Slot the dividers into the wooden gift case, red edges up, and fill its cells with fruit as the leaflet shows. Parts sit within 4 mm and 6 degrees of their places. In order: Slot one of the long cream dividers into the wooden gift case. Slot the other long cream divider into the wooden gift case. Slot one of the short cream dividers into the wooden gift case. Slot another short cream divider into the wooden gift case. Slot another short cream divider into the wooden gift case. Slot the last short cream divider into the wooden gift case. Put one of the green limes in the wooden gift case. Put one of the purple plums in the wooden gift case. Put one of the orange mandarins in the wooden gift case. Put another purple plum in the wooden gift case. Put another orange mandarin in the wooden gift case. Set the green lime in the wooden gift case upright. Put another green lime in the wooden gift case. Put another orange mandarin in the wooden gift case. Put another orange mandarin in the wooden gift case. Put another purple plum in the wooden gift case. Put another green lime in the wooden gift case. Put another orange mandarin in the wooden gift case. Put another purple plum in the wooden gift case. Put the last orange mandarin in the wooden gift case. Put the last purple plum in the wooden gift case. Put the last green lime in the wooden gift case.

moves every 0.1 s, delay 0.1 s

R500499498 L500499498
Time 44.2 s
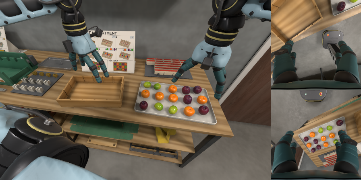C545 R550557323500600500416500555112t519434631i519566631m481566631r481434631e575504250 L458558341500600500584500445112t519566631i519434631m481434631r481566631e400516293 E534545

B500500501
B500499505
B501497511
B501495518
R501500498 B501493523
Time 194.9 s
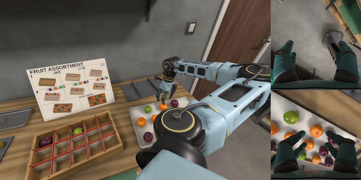C538 R544611380500600500573500568052t519466631i519534631m481534631r481466631e584540317 L397560176500600500546500589112t519566631i519434631m481434631r481566631e450519123 E438538

R501523500e499507504
R501533500
R501536500
R501532500
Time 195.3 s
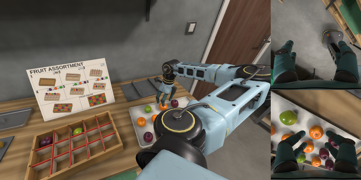C538 R544617381500600499573500568052t519466631i519534631m481534631r481466631e583542319 L397560176500600500546500589112t519566631i519434631m481434631r481566631e450519123 E438538

R501525500
R500516499
hold
R500503499
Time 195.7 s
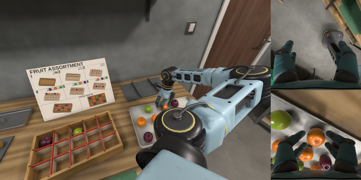C538 R544625381500600499573500568052t519466631i519534631m481534631r481466631e582543320 L397560176500600500546500589112t519566631i519434631m481434631r481566631e450519123 E438538

Rt500505500i500495500m500495500r500505500
hold
Rt500505500r500505500
Rt500505500i500495500m500495500r500505500
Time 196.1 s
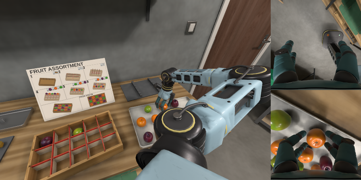C538 R544626381500600500573500568044t519470631i519530631m481530631r481470631e582543321 L397560176500600500546500589112t519566631i519434631m481434631r481566631e450519123 E438538

Rt500506500i500495500m500495500r500505500
Rt500506500r500505500
Rt500502500i500498500m500498500r500503500
Rt499504498i500493498m500492498r500507498
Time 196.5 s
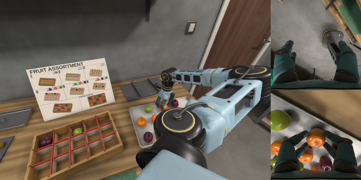C538 R544626381500600500573500568037t519474632i519528631m481528631r481473631e582543321 L397560176500600500546500589112t519566631i519434631m481434631r481566631e450519123 E438538

Rt499507498i500487497m500487497r500512497
Rt500508497i500486496m500486496r500513496
Rt500508498i500487497
Ri500488497m500488497
hold
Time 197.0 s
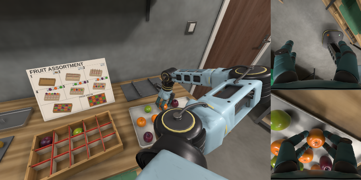C538 R544626381500600500573500568034t519475631i519526631m481525630r481475630e582543321 L397560176500600500546500589112t519566631i519434631m481434631r481566631e450519123 E438538

hold
R500487500
R500474500e504498493
R499458500e505495490
R496449498e504494491
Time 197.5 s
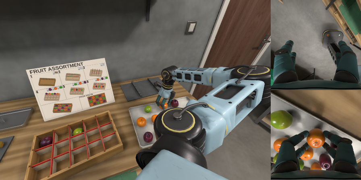C538 R544620381500600500573500568034t519475631i519526631m481525630r481475630e583542319 L397560176500600500546500589112t519566631i519434631m481434631r481566631e450519123 E438538

R483450493500501500500e502493494
R468457486500502500500e499494500
R451472480500503500500e494495509
R439485475500504500500e490499517
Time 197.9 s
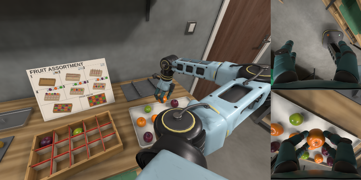C538 R536606378500600501574500567034t519475631i519526631m481525630r481475630e583540318 L397560176500600500546500589112t519566631i519434631m481434631r481566631e450519123 E438538

R432494472500504500500e485503525
R430498471499505500500
R429499470499505500500
R429500470499505501500
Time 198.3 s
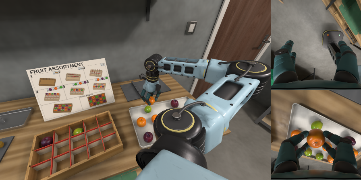C538 R515605369501600500577499564034t519475631i519526631m481525630r481475630e578541327 L397561176500600500546500589112t519566631i519434631m481434631r481566631e450519123 E438538

R429500470500505501500
R429500470500505501500
R429500470500505501500
R429500470500504501500
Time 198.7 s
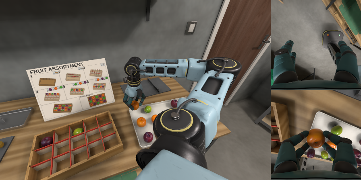C538 R493605360501600500581499559034t519475631i519525631m481525630r481475630e566545339 L397561176500600500546500589112t519566631i519434631m481434631r481566631e450519123 E438538

R429500470500504501500
R429499470500504501500
R429499470500505501500
R429499469500505501500
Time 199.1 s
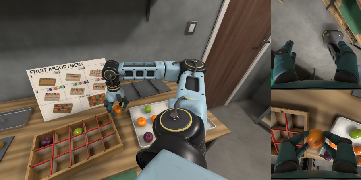C538 R471605351501600500583499555034t519475631i519525631m481525630r481475630e547552350 L397561176500600500546500589112t519566631i519434631m481434631r481566631e451519123 E438538

R429499469500505501500e426519516
R430500469500505501500e426516509
R430499470501505501500
R430499471501505501500
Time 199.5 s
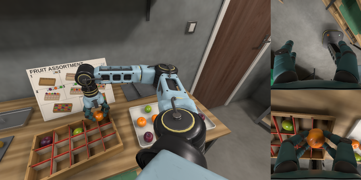C538 R450605342501600500586499551034t519475631i519525631m481525630r481475630e524558354 L397560176500600500546500589112t519566631i519434631m481434631r481566631e451519123 E438538

R430499470501504501500
R430500471501504501500
R433502472501504501500
R438505474501504501500
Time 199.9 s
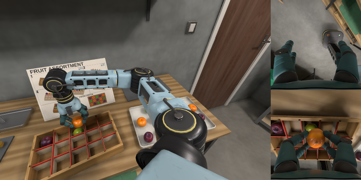C538 R428605333501600500588499547034t519475631i519525631m481525630r481475630e501560350 L398560176500600500546500589112t519566631i519434631m481434631r481566631e451519123 E438538

R450509478
R463511484
R478509491
hold
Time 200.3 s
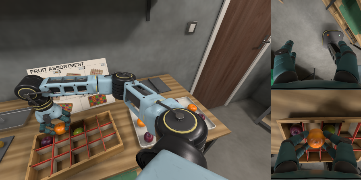C538 R414608327501600500590499544034t519475631i519525631m481525630r481475630e488561343 L398561176500600500546500589112t519566631i519434631m481434631r481566631e452519123 E438538

hold
hold
hold
hold
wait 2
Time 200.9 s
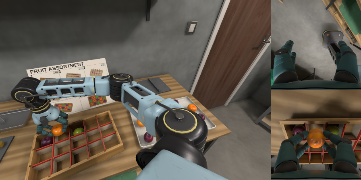C538 R413609327500600501590499544034t519475631i519525631m481525630r481475630e487562343 L398560176500600500546500589112t519566631i519434631m481434631r481566631e451519123 E438538

hold
hold
hold
hold
R502499501
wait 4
R502510500499500500500
R502520500
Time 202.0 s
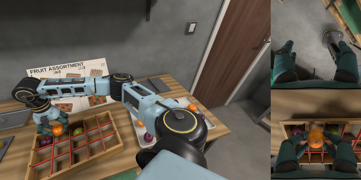C538 R413609327500600501590499544034t519475631i519525631m481525630r481475630e488562343 L398560176500600500546500589112t519566631i519434631m481434631r481566631e451519123 E438538

R502525500499501501500
R502523500t500505499i500491498m500491498r500508499
R502515500t500502499i500497499m500497499r500503499
R502508500500500500500t500499500i500501500m500501500r500499500
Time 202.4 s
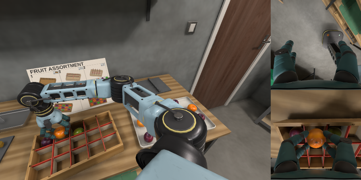C538 R413616327500600500590500544034t519475631i519526631m481525630r481475631e489565343 L398560176500600500546500589112t519566631i519434631m481434631r481566631e451519123 E438538

Rt500497500i500503500m500503500r500497500
hold
Rm500502500
Rt500499500m500501500
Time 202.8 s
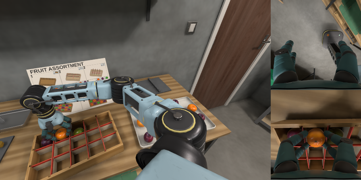C538 R414617327500600500590500544040t519472631i519528631m481528631r481473631e489565343 L398560176500600500546500589112t519566631i519434631m481434631r481566631e451519123 E438538

Ri500501500r500499500
Rt499499500m500501500r500498500
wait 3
Rt500511500i500489500m500489500r500511500
R501500501
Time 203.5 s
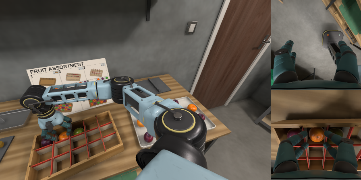C538 R414617327500600500590500544038t518473631i519528631m481528631r481472631e489565343 L398560176500600500546500589112t519566631i519434631m481434631r481566631e451519123 E438538

R501501501t500512500i500489500m500489500r500511500
Rt500501500i500498500m500498500r500502500
R501502500t500505499i500493498m500493498r500507498
Rt500501500i500499500m500499500r500501500
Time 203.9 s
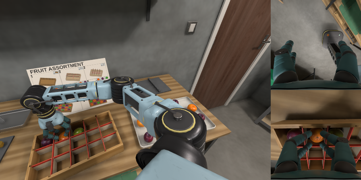C538 R413618327500600500590500544020t518482631i519518630m481518630r481482630e489565343 L398560176500600500546500589112t519566631i519434631m481434631r481566631e451519123 E438538

R502501500t500504499i500495499m500495499r500505499
R502501500t500501500i500499501m500499501r500501501
Rt500502500i500498500m500498500r500502500
R501502501t500500501i500500501m500500501r500500501
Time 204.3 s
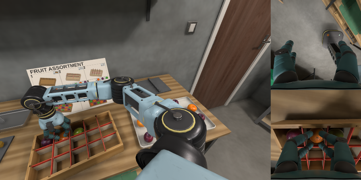C538 R414618327500600500590500544013t518486630i519515630m481515630r481485630e489565343 L398560176500600500546500589112t519566631i519434631m481434631r481566631e451519123 E438538

Rt500502499i500497499m500497499r500503499
R501502501t500499501i500501501m500501501r500499501
R501503500i500501501m500501501r500500501
R501504500r500499501
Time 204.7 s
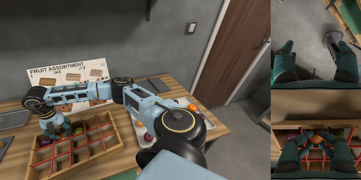C538 R414619327500600500590500544013t518485631i519515631m481515631r481485631e489566343 L398560176500600500546500589112t519566631i519434631m481434631r481566631e451519123 E438538

R500503500
R499502499500499501500
R497501499
R497500499
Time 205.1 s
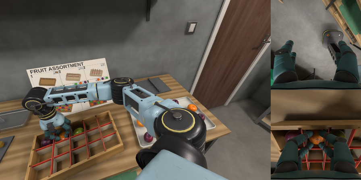C538 R413620327500600500590500544015t518485632i519516631m481516631r481485631e488566342 L398560176500600500546500589112t519566631i519434631m481434631r481566631e451519123 E438538

R496500499m500499500
R496500500
hold
R499500500
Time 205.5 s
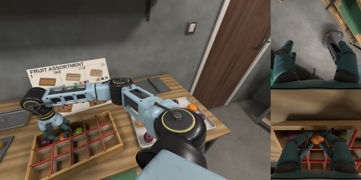C538 R412620327500600500589500545015t518485632i519516631m481516631r481485631e487566342 L398560176500600500546500589112t519566631i519434631m481434631r481566631e451519123 E438538

Rm500498499
hold
hold
hold
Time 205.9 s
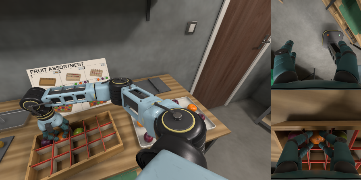C538 R412620327500600500589500545015t518485632i519516631m481515631r481485631e487566341 L398560176500600500546500589112t519566631i519434631m481434631r481566631e451519123 E438538

R502496500t500495500i500505500m500504500r500494500
R503493500t500492500i500509500m500508500r500492500
R505489500m500508500
R507489500i500504499
R506491500
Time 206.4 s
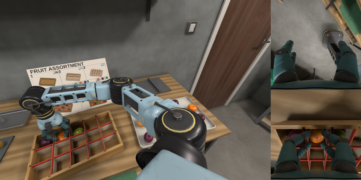C538 R412617327499600500589501545030t518477632i519523631m481522631r481478631e488565342 L398560176500600500546500589112t519566631i519434631m481434631r481566631e451519123 E438538

R505495500
hold
hold
hold
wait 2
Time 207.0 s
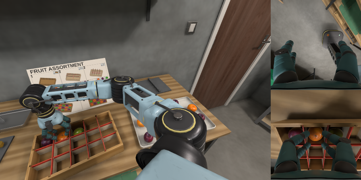C538 R413616327499600500589501545030t518477632i519523631m481523631r481477631e489565343 L398560176500600500546500589112t519566631i519434631m481434631r481566631e451519123 E438538

R501491500t500493500i500507501m500507501r500493500
R501482500
R501474500i500506500m500506500
R501470500i500503500
R501472500
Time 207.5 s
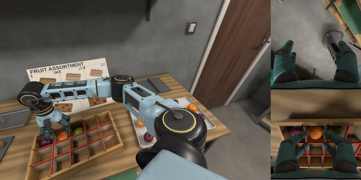C538 R413611327499600500589501545043t518470632i519529631m481529631r481471631e488562343 L398560176500600500546500589112t519566631i519434631m481434631r481566631e451519123 E438538

R501477500
R501485500
hold
hold
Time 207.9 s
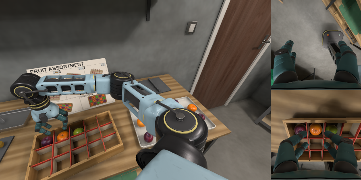C538 R413605327499600500589501545044t518470632i519530631m481530631r481470631e488560343 L398560176500600500546500589112t519566631i519434631m481434631r481566631e451519123 E438538

hold
hold
B500501499
B496508490
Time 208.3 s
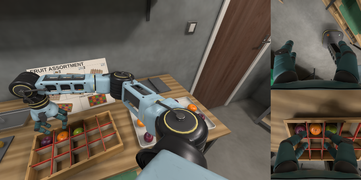C538 R413604327500600500589501545044t518470632i519530631m481530631r481470631e488560343 L398560176500600500546500589112t519566631i519434631m481434631r481566631e451519123 E438538

B490520473
B485533455
B481542443
B480545439
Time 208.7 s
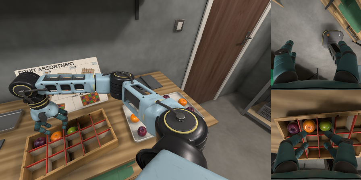C538 R413604326499600500589501545044t518470632i519530631m481530631r481470631e488560342 L398560175500600500546500589112t519566631i519434631m481434631r481566631e451519122 E438538

B481542442
B485534453
B490521471
hold
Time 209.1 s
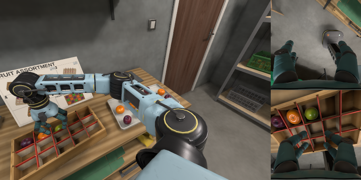C537 R413604328500600500589500545044t518470632i519530631m481530631r481470631e488560345 L397561177500600500546500589112t519566631i519434631m481434631r481566631e451519125 E438538

hold
hold
hold
hold
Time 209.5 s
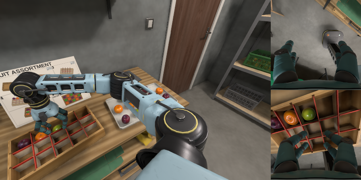C538 R413604327500600499590501545044t518470632i519530631m481530631r481470631e488560342 L398560176500600499546500589112t519566631i519434631m481434631r481566631e451519122 E438538

hold
hold
hold
R513500507500497500500
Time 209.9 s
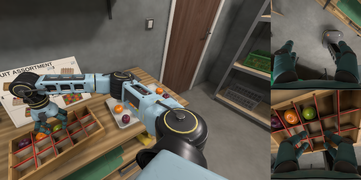C538 R413604327500600500589501545044t518470632i519530631m481530631r481470631e488560343 L398560176500600500546500589112t519566631i519434631m481434631r481566631e451519123 E438538

R527499513501494500500
R543498521501491500500
R555498527501489499500
R563498531501487499500
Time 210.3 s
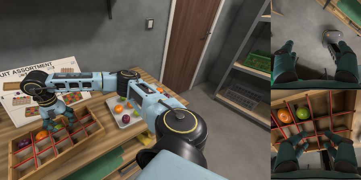C538 R423604332499600501586500551044t518470632i519530631m481530631r481470631e498560348 L398560176500600500546500589112t519566631i519434631m481434631r481566631e451519123 E438538

R566499532501486498500
R567499533502486498500
R567499533502485498500
R567498535502485498500
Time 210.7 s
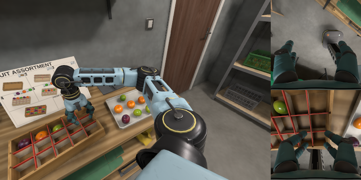C538 R443604342499600503577499564044t518470632i519530631m481530631r481470631e518559353 L398560176500600500546500589112t519566631i519434631m481434631r481566631e451519123 E438538

R566498536501485498500
R565498539501485498500
R563498541502485498500
R561498544502485498500
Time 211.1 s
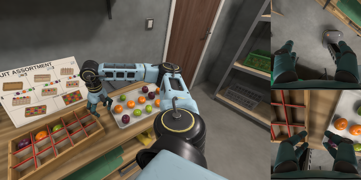C538 R462603354500600505566497575044t518470632i519530631m481530631r481470631e539554352 L397560176500600500546500589112t519566631i519434631m481434631r481566631e451519123 E438538

R558498546502486498500
R556498549502486498500
R554498551502486498500
R552498553502485498500
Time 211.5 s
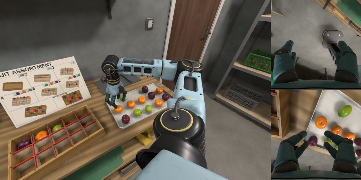C538 R481603371501600506552494585044t518470632i519530631m481530631r481470631e553550347 L397560176500600500546500589112t519566631i519434631m481434631r481566631e451519123 E438538

R550498555502485498500
R547498557502485498500
R545498558502486498500e511500494
R544498559503486498500
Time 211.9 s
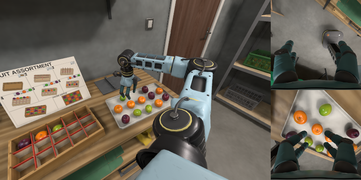C538 R494602387501600508539493592044t518470632i519530631m481530631r481470631e559547344 L397560176500600500546500589112t519566631i519434631m481434631r481566631e450519123 E438538

R543498560503486498500
R543498560503485498500
R542500559503486498500
R540506554502487498500
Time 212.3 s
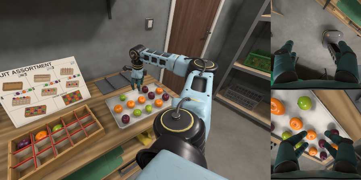C538 R507602406501600510524490597044t518470632i519530631m481530631r481470631e558548345 L397560176500600500546500589112t519566631i519434631m481434631r481566631e450519123 E438538

R536513547502490498500
R528519536
R521520525502497499500
R513515515
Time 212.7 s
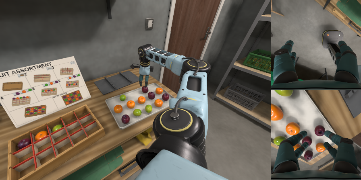C538 R517607419502599510516490598044t518470632i519530631m481530631r481470631e554550347 L397560176500600500546500589112t519566631i519434631m481434631r481566631e450519123 E438538

hold
hold
hold
hold
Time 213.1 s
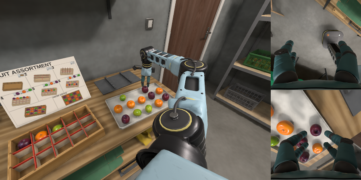C538 R518609421502599511516488598044t518470632i519530631m481530631r481470631e553550347 L397560176500600500546500589112t519566631i519434631m481434631r481566631e451519123 E438538

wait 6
R500499498
hold
hold
R500499498
hold
hold
hold
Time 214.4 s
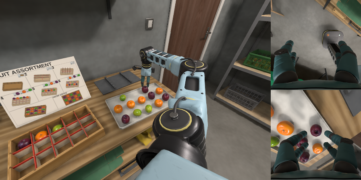C538 R518609420502599512516488598044t518470632i519530631m481530631r481470631e554550347 L397560176500600500546500589112t519566631i519434631m481434631r481566631e450519123 E438538

R501510501500498500500
R501521502500496500500
R501531504
R501534504500496500500
R501531503
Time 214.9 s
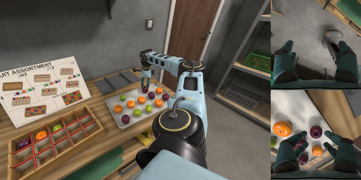C538 R518616421502599511512489599044t518470632i519530631m481530631r481470631e552552348 L397560176500600500546500589112t519566631i519434631m481434631r481566631e450519123 E438538

R502524502
R501515501
R501507500501500501500
hold
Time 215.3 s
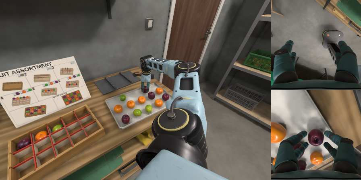C538 R518623422502599511511489599044t518470632i519530631m481530631r481470631e550553349 L397560176500600500546500589112t519566631i519434631m481434631r481566631e451519123 E438538

Rt500506500i500495500m500495500r500505500
hold
Rt500506500i500495500m500495500r500505500
Rt500506500i500495500m500495500r500506500
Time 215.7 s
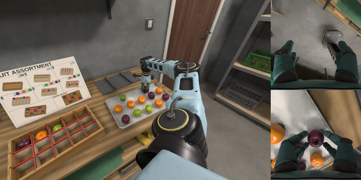C538 R518624423501599512511488599035t518475632i519526631m481527631r481474631e550553349 L397560176500600500546500589112t519566631i519434631m481434631r481566631e451519123 E438538

Rt500506500i500495500m500495500r500506500
Rt500501499i500499500m500495500r500506500
Rm500499500r500503500
Rt500506498i500493498m500495498r500505498
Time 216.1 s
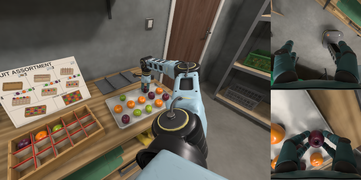C538 R518624423501599512511488599031t518478632i519525632m481523631r481478632e550553349 L397560176500600500546500589112t519566631i519434631m481434631r481566631e451519123 E438538

Rt500510498i500488497m500490497r500510497
Rt500509498
Rt500507498i500489497
hold
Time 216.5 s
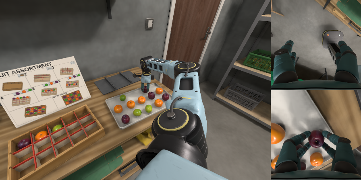C538 R518624423501599512511488599027t518480631i519523631m481522631r481480631e550553349 L397560176500600500546500589112t519566631i519434631m481434631r481566631e451519123 E438538

hold
R500487498
R500475497
R499459494
